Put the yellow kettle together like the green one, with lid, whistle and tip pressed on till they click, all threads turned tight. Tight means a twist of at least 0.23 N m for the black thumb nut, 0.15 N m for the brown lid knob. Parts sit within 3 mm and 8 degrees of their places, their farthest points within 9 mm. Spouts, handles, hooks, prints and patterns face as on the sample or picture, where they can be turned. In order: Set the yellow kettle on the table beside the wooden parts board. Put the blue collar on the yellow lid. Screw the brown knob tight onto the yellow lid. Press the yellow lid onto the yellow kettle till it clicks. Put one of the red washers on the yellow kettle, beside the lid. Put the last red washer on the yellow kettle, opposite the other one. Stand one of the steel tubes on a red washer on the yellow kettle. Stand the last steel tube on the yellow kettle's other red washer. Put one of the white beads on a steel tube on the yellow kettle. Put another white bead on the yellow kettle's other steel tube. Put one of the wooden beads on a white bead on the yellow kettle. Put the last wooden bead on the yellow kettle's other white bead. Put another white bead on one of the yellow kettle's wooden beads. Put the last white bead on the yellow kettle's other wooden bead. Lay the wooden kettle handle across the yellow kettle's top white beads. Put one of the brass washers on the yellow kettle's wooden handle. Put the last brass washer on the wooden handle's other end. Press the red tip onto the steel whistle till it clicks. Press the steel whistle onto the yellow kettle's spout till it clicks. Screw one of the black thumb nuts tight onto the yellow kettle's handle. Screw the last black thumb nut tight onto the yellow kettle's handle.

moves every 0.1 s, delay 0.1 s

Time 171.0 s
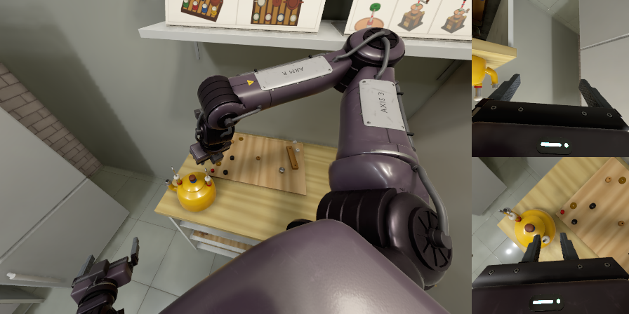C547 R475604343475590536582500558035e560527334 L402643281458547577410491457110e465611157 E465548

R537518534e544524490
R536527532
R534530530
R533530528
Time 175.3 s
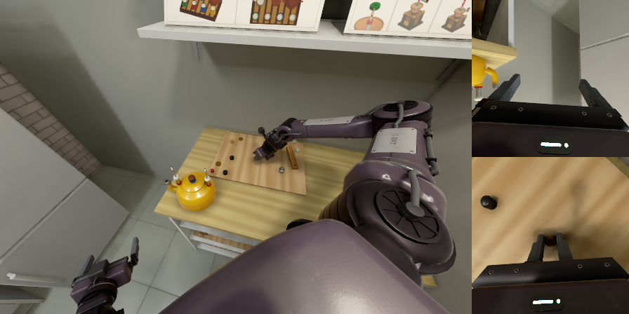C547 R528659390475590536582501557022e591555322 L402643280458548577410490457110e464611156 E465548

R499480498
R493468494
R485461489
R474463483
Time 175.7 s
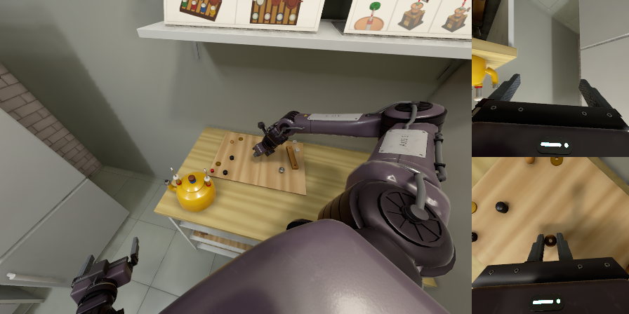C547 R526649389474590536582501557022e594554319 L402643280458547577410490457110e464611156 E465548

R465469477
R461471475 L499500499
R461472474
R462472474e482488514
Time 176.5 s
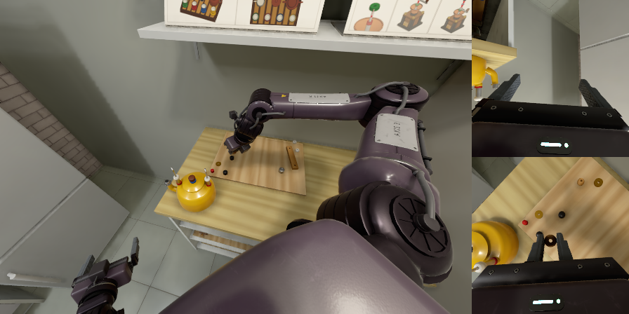C547 R494623369474590536582501557022e584548327 L402643281458548577410490457110e464611157 E465548

R461472474
R461473473e460479514
R460476473
R458482472
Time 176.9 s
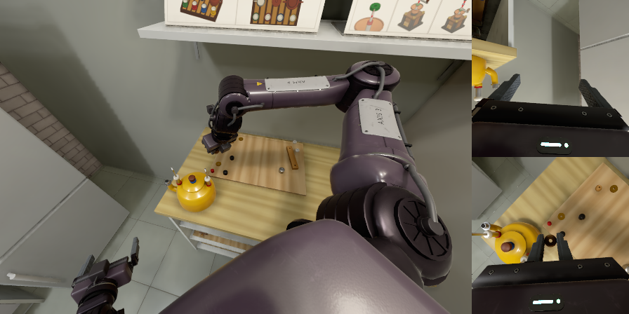C547 R474610357475590536582501557022e564538336 L402643280458548577410490457110e464611157 E465548

R457489471e449477505
R456496471500499500500e447478501
R456500471e446481497
R459502472e448484493
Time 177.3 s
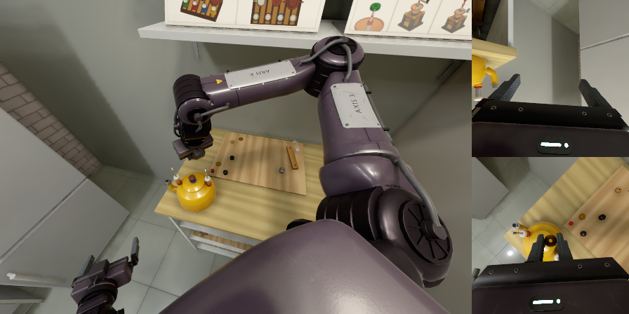C547 R457608346475590536582500557022e547531337 L402643280458548577410490457110e465611157 E465548

R464502475e456490492
R474501481
R485500488500500500500
R495500495
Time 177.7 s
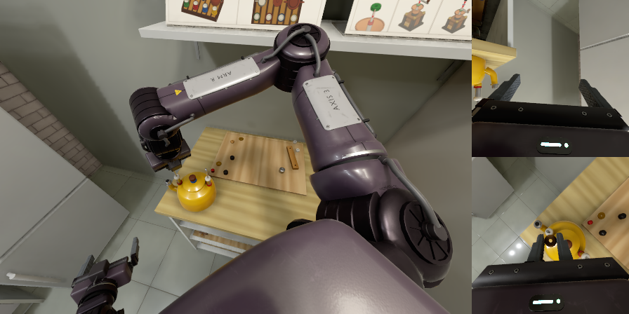C547 R443609337475590536582500557022e529526335 L402643281458548577410491457110e465611157 E465548

R500500499
hold
hold
hold
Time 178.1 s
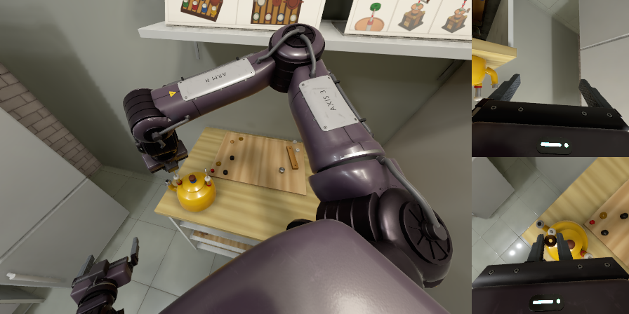C547 R442609336475590536582500557022e526526334 L402643280458548577410491457110e465611157 E465548

hold
hold
R502500500
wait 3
R499500503
R496501507
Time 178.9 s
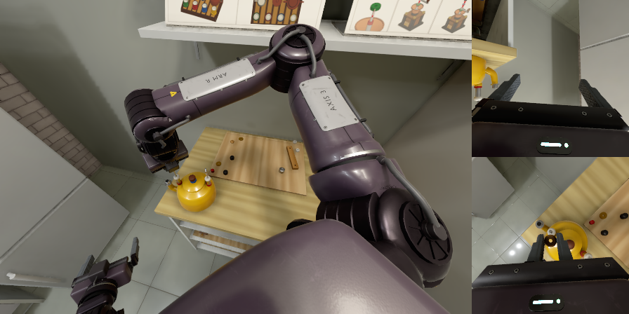C547 R442609337475590536582500557022e526526334 L402643280458548577410490457110e465611157 E465548

R495502508
R496502507
R498502504
R500502501
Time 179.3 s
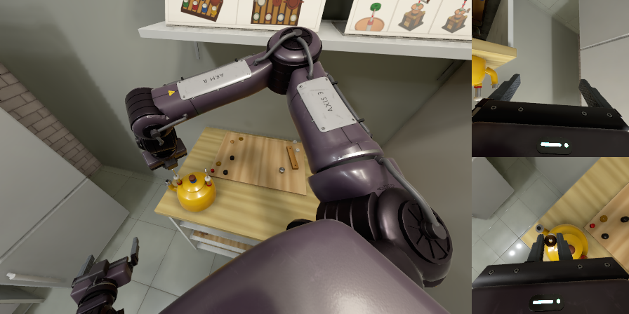C547 R440610340475590536582500557022e525527334 L402643280458548577410490457110e465611156 E465548

R501502499
R501503499
R501504499
R501504500
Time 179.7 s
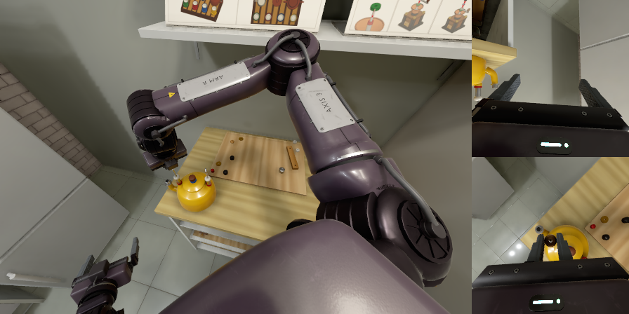C547 R440612340475590536582500557022e525528334 L402643280458547577410490457110e465611157 E465548

hold
hold
hold
R501507499
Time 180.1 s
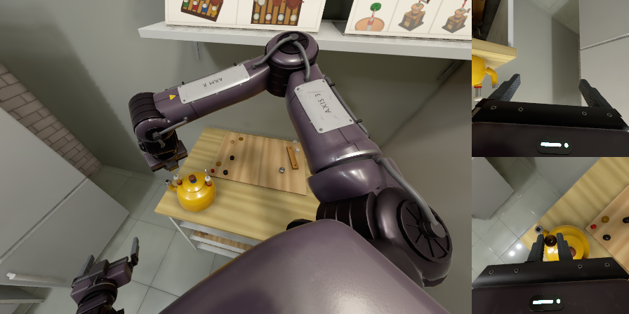C547 R440613340475590536582500557022e525528335 L402643280458548577410490457110e465611156 E465548

R501516499
R501523499
R501529499
R500525500
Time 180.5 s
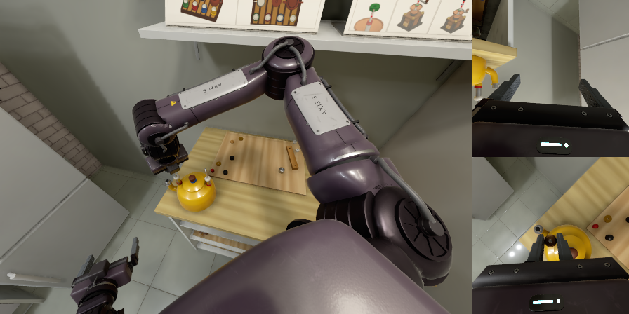C547 R440620340475590536582500557022e523533336 L402643281458547577410490457110e464611157 E465548

R501513500500500500510
R502504499
R502501499
hold
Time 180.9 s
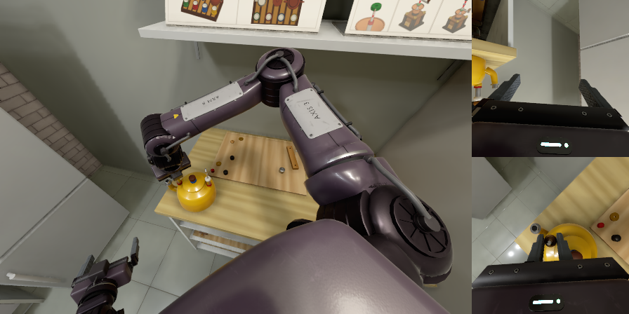C547 R440626340475590536582500557023e522535336 L402643280458548577410490457110e465611156 E465548

hold
hold
hold
hold
R501490499e500493498
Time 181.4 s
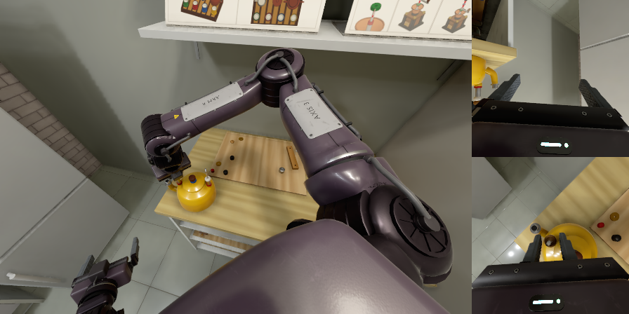C547 R440626340475590536582500557032e522535336 L402643280458548577410490457110e465611156 E465548

R501479499e503487497
R501465500e507483497
R503456503500500500503e511479496
R513465518
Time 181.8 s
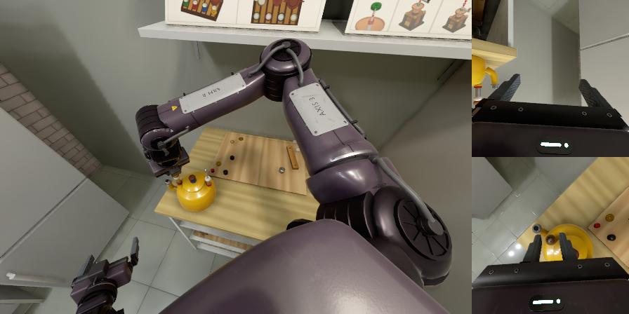C547 R440617340475590536582500557032e524530335 L402643280458548577410491457110e465611156 E465548

R523482533
R528499542
R529509545
R528516543
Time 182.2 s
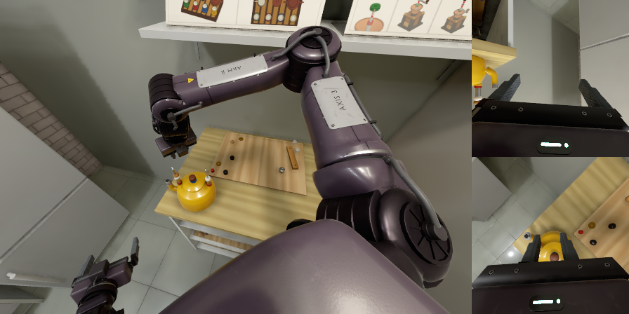C547 R450609355475590536582500557035e540529337 L402643281458548577410491457110e465611157 E465548

R527520541
R527523540e522513503
R526524539e519513502
R526524538e514514502
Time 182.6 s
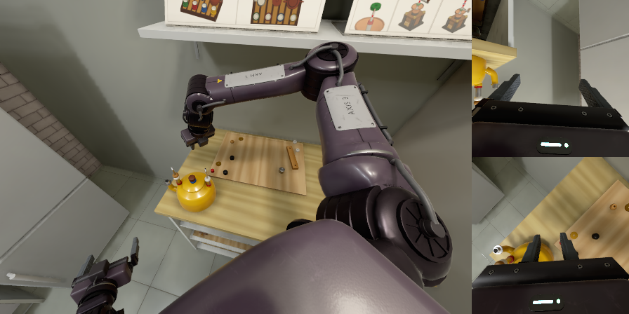C547 R460617372475590536582500557035e548534338 L402643280458548577410490457110e465611156 E465548

R526524539e513513501
R526524539e510513501
R526523539e505514502
R526523539
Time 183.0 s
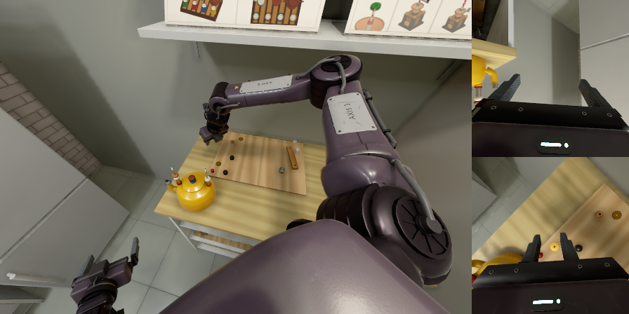C547 R472628389475590536582500557035e554539338 L402643280458548577410490457110e464611156 E465548

R525523539e502520502
R525524539
R526524538
R523521536
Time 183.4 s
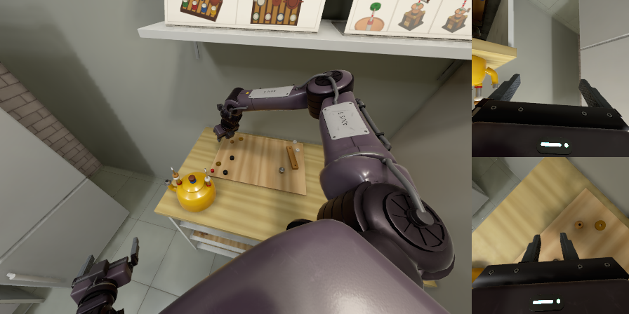C547 R485641410475590535582500557035e553549339 L402643280458548577410490457110e464611156 E465548

R521519532
R515513522
R509507513
R504502505
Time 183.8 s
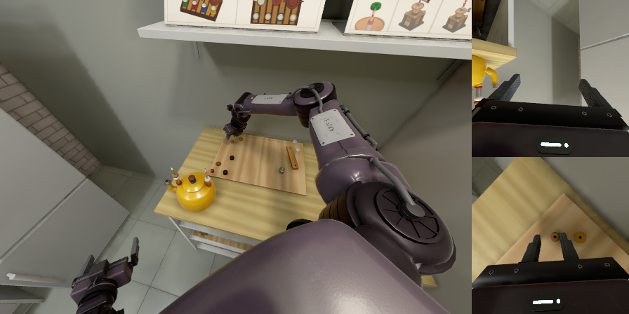C548 R493649422475590536582500557035e549555340 L402643280458548577410490457110e465611156 E465548

R501500500
hold
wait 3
R499498498
hold
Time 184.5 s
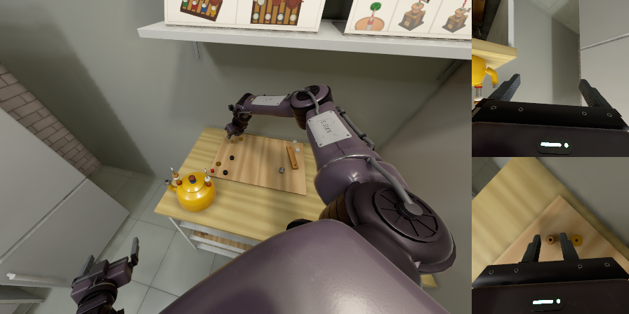C548 R493649423475590536582500557035e548555340 L402643280458548577410490457110e464611156 E465548

hold
R500498498
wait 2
R500506498
R499513498
R499516498
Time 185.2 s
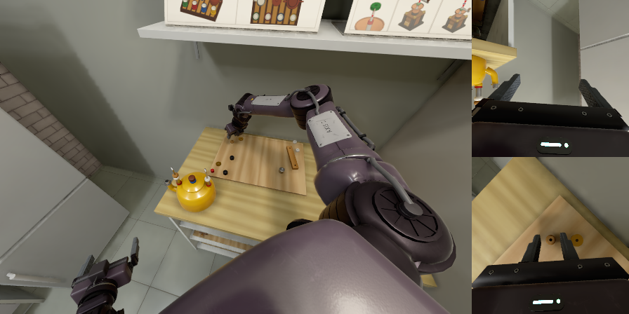C547 R493651423475590536582500557035e547557340 L402643280458548577410490457110e464611156 E465548

R500515498
R501513498
R500510498
R500505498
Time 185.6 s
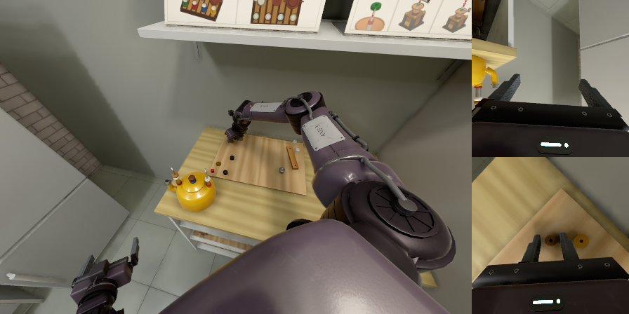C548 R493658423475590536582500557035e546560340 L402643280458548577410490457110e465611156 E465548

hold
hold
R500498499500500500465
hold
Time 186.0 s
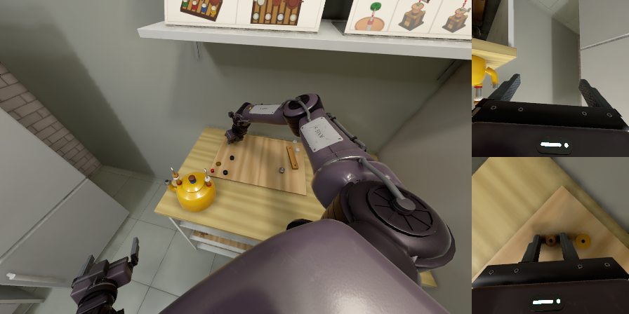C547 R493659423475590536582500557035e545561340 L402643280458548577410490457110e465611156 E465548

R500499498
hold
hold
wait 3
R500491499
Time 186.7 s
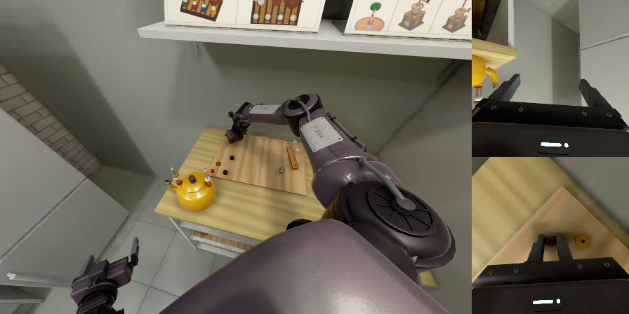C547 R493659423475590536582500557022e545561340 L402643280458548577410490457110e465611156 E465548

R500480497
R498467490
R496460480
R494462468
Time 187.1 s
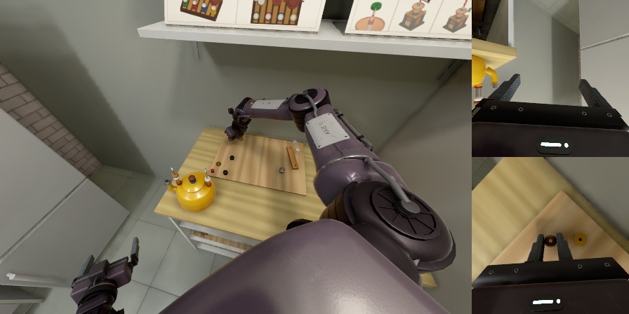C548 R493651421475590536582500557022e550556340 L402643280458548577410490457110e465611156 E465548

R491469458e526479494
R490474454500500500500e522484494
R489474453e520486493
R489473453
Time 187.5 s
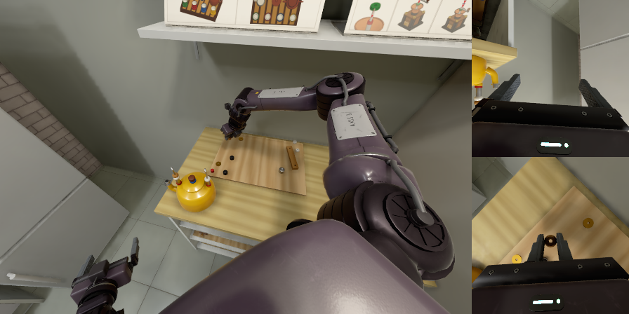C547 R489637405475590536582500557022e562546337 L402643280458547577410490457110e464611156 E465548

R490474453
R490474453
R490474453
R490474453
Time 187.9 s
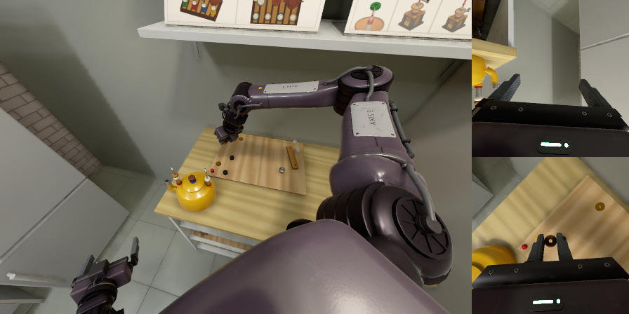C547 R484624383475590536582500557022e570541334 L402643280458547577410490457110e464611156 E465548

R489474453
R489474453e496485499
R489476452
R489480450
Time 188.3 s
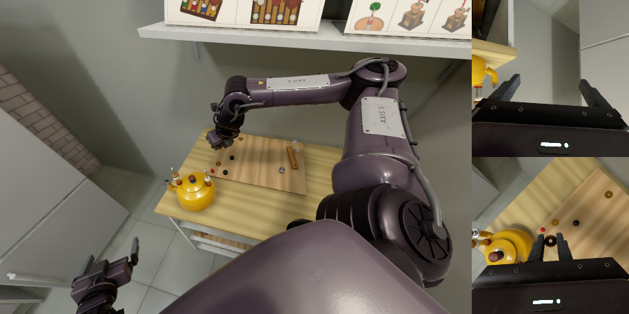C547 R480613363474590536582500557022e569535333 L402643280458548577410490457110e464611156 E465548

R489487450
R489494451e478485503
R490500456e475480501
R493501468e479482499
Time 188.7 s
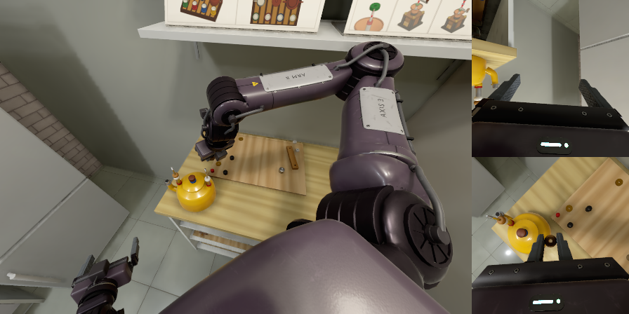C547 R475608344475590536582500557022e563531334 L402643281458548577410490457110e464611157 E465548

R496501480e486490500
R499501490
hold
hold
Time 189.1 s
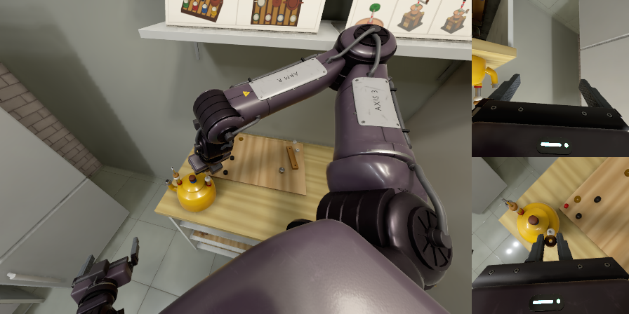C547 R473609334475590536582500557022e556526334 L402643281458548577410490457110e465611157 E465548

hold
hold
hold
R497500502
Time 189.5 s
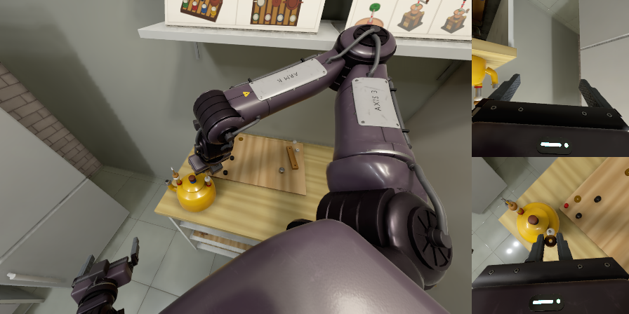C547 R473609334475590536582500557022e556526334 L402643281458548577410490457110e464611157 E465548

R494501506
R494502508
R495502507
R497502503
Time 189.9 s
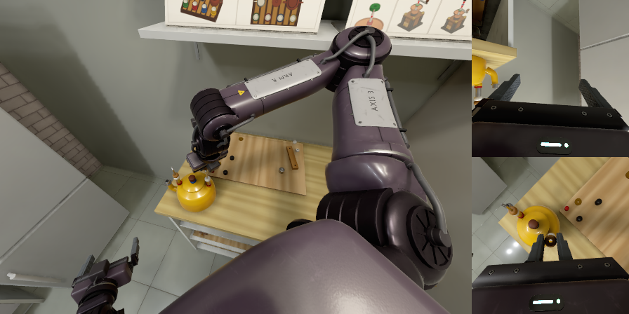C547 R471610337475590536582500557022e555527335 L402643281458548577410490457110e465611157 E465548

R499502500
R500503499
R500504499
R500504499
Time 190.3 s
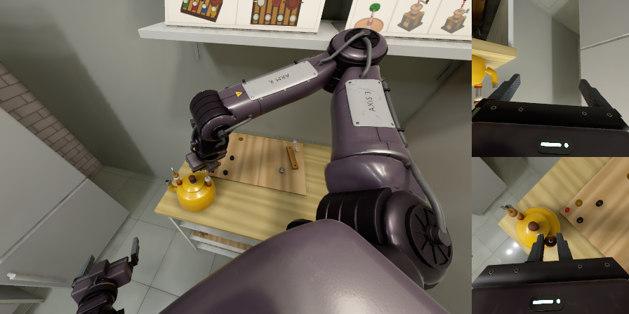C547 R470612338475590536582500557022e554528335 L402643281458547577410490457110e464611157 E465548

R501504499
hold
hold
R500499498
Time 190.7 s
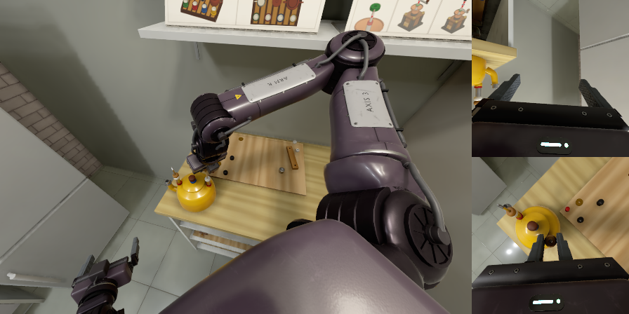C547 R470613338475590536582500557022e554528335 L402643281458548577410490457110e465611157 E465548

hold
R500501499
R500507499
R501515499
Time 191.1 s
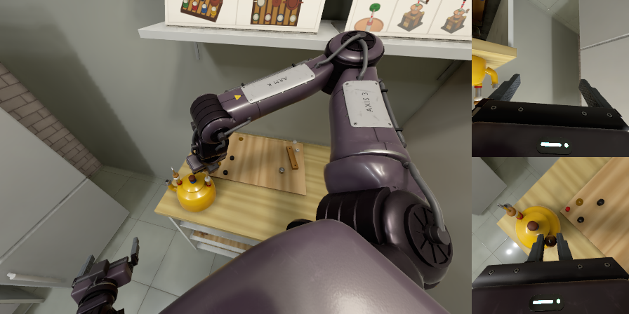C547 R470613338475590536582500557022e554528336 L402643281458548577410490457110e464611157 E465548

R501522499
R501529499
R500531500e493511504
R499515501500500500511
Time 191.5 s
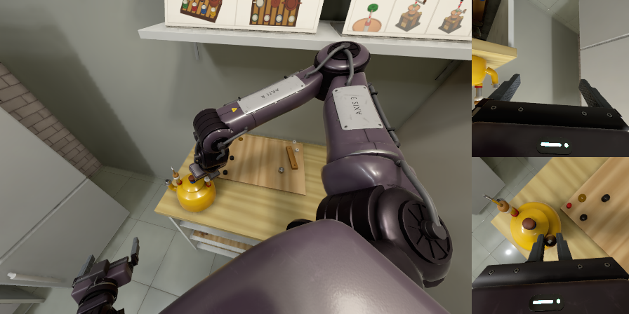C547 R470624338475590536582500557021e551533338 L402643281458548577410490457110e464611157 E465548

R500504499
hold
hold
hold
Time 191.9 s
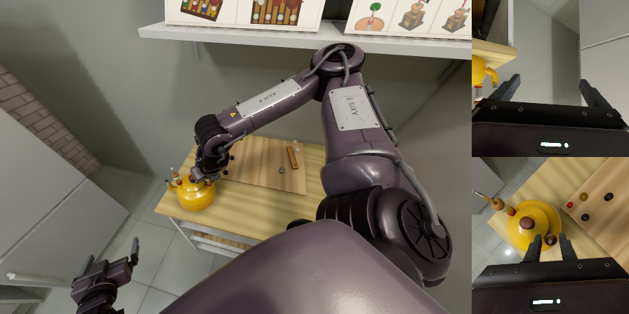C547 R470626338475590536582500557032e550533338 L402643280458547577410490457110e464611157 E465548

hold
hold
hold
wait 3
R501500499
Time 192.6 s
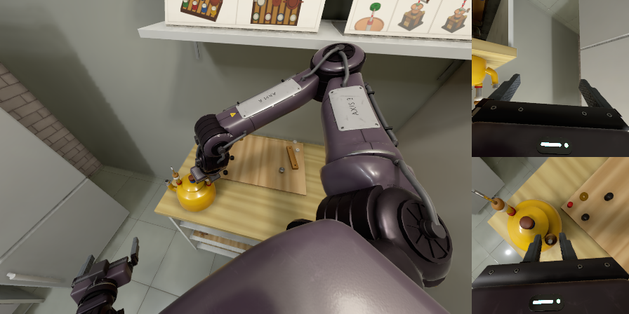C547 R470626338475590536582500557032e551533338 L402643281458548577410490457110e465611157 E465548

hold
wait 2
R500491499
R500480500
R501466500
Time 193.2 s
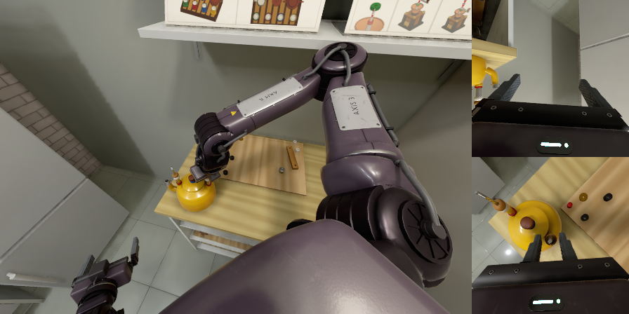C547 R470623338475590536582500557032e551533337 L402643280458548577410490457110e465611156 E465548

R504457501500501500503
R516465508500506500500
R530481517500512500500e526495492
R537496522500513500500
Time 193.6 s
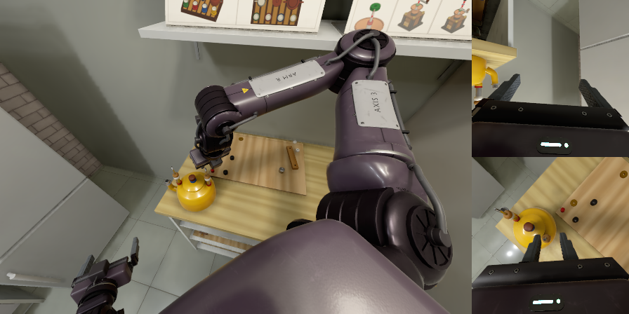C547 R475608341477590538585500552035e558528335 L402643281458547577410491457110e465611157 E465548

R538505523501512500500
R534509520501514500500
R528509516501516500500e510501496
R532511517501518499500e510498495
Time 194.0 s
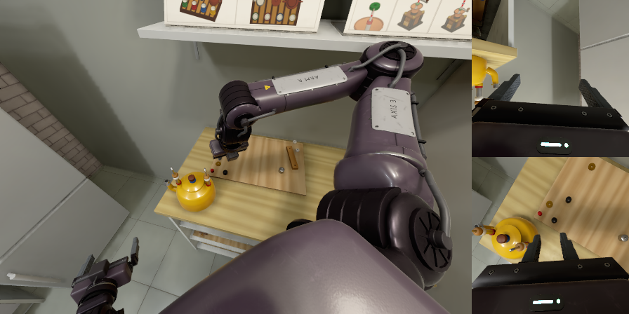C547 R490611350485589542594501533035e570531331 L402643280458548577410490457110e464611156 E465548

R538513521501518499500e517507494
R542516524501518499500e521514494
R543517525501518500500e520515493
R543516524501518500500e519518493
